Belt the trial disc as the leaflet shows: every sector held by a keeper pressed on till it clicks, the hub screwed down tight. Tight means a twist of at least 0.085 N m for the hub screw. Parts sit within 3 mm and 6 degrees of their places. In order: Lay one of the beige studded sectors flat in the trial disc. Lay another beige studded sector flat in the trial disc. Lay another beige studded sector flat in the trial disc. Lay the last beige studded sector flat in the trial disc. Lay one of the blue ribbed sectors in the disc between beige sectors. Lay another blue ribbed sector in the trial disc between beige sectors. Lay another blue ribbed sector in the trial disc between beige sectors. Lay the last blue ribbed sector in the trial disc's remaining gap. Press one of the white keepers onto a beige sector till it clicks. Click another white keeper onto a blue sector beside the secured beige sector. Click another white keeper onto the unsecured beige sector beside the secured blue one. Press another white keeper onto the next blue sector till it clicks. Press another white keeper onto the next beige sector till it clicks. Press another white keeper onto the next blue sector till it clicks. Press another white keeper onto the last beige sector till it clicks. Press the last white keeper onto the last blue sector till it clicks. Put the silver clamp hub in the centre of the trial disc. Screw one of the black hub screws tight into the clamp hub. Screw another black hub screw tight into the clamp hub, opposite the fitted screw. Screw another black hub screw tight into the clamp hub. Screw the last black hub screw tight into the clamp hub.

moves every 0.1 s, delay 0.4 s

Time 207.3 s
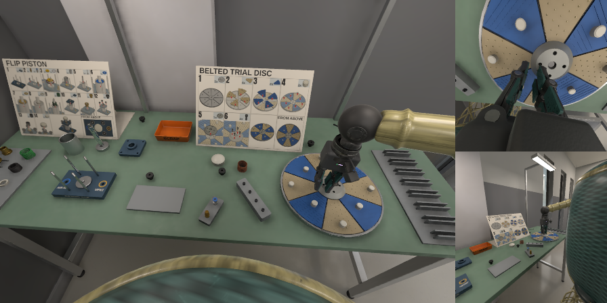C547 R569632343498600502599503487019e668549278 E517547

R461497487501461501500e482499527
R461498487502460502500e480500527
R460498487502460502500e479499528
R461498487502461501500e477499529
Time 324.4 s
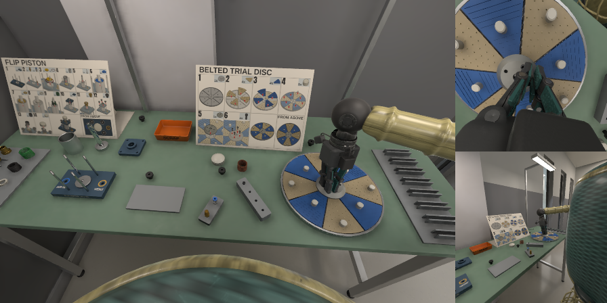C547 R578636344499598478400500505008e671571279 E517547

R495500506500551500500e507499484
R496500506500550500500e506498486
R498500507500549500500e506499486
R499500507500548500500e504497490
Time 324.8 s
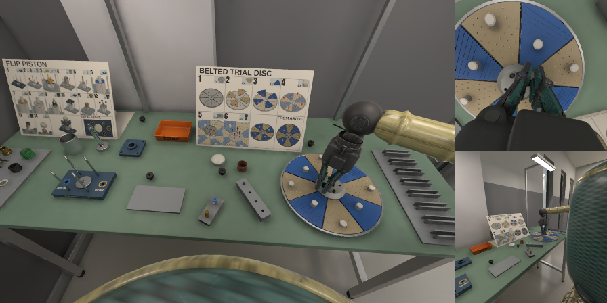C547 R575635346482598488442499582008e674570272 E517547

R500500506500547500500e502499493
R501500506500547500500e502498494
R502500506500546500500e502499496
R503500505500546501500e499498500
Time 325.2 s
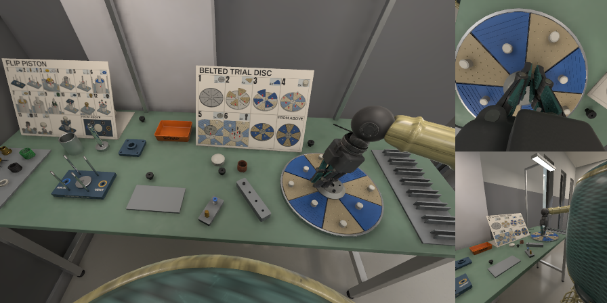C547 R574634348478597501502499600008e676569267 E517547

R504500504500546501500e498497503
R505500503500546500500e497498505
R505500502499546500500e497498508
R506500501499546500500e495498511
